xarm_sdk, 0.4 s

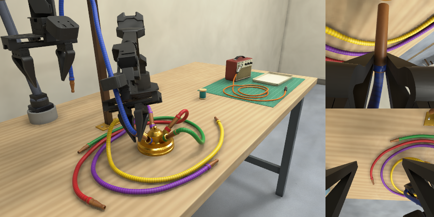R 338 -109 234, -4 -2 -100, 0 100 -2, 66. L 507 -11 86, 42 -38 -82, 87 42 25, 10. Camera 880 -372 378, -57 72 -39, 79 61 -4
right.set_servo_cartesian([337.8, -108.6, 234.4, -178.6, -2.5, -179.9])
right.set_gripper_position(850)
left.set_servo_cartesian([507.3, -11.0, 86.4, 163.4, 30.7, 107.2])
left.set_gripper_position(134)

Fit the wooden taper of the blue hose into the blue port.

left.set_servo_cartesian([505.7, -6.5, 78.8, 163.7, 30.4, 107.4])
left.set_gripper_position(77)
